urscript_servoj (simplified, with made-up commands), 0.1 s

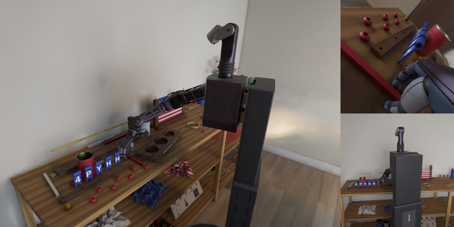R joints 65 11 -98 55 105 -36 -47, 534 66 13, 0 0 -100, 23 97 0, 27, tips 12 20 105, 18 59 105, 3 59 105, -11 59 102, -23 62 92. Torso joints 769. Base. Camera -113 940 701, 38 -85 -37, -91 -42 3
servoj([1.1319, 0.1835, -1.7145, 0.9539, 1.8295, -0.6208, -0.8215])
rq_move(171)
set_thumb([0.012, 0.020, 0.105])
set_index([0.018, 0.059, 0.105])
set_middle([0.003, 0.059, 0.105])
set_ring([-0.011, 0.059, 0.102])
set_little([-0.023, 0.062, 0.092])
set_torso([0.769])
set_base([0.000, 0.000, 0.0000])

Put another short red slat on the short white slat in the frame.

servoj([1.1323, 0.1837, -1.7150, 0.9548, 1.8291, -0.6205, -0.8205])
rq_move(217)
set_thumb([0.012, 0.026, 0.105])
set_index([0.018, 0.049, 0.105])
set_middle([0.003, 0.048, 0.105])
set_ring([-0.011, 0.049, 0.102])
set_little([-0.023, 0.051, 0.092])
set_base([0.000, 0.000, 0.0001])
